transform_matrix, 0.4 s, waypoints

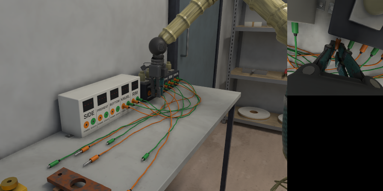R 685 -345 55, 0 -1 -100, -29 -96 1, 12. Camera 423 799 433, 26 -91 -32, -96 -28 -1
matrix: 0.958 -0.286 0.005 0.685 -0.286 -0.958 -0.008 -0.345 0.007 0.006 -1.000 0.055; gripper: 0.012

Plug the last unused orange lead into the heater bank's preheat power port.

matrix: 0.959 -0.282 0.015 0.698 -0.282 -0.959 -0.008 -0.347 0.017 0.003 -1.000 0.054; gripper: 0.000
